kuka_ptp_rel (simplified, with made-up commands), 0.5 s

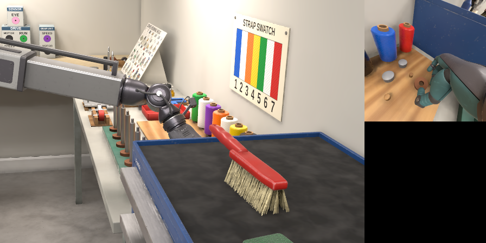R joints 17 81 235 -29 -47 78, 836 -291 51, 34 9 -93, 26 -96 0, 29, tips 16 15 108, 16 81 107, 6 36 87, -9 32 78, -18 32 70. Torso joints 607. Base. Camera 404 -1589 589, 26 92 -28, 96 -26 4

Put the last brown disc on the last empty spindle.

PTP_REL {A1 0.06, A2 -0.98, A3 7.3, A4 -0.32, A5 0.78, A6 0.47}
GRIP(28.3)
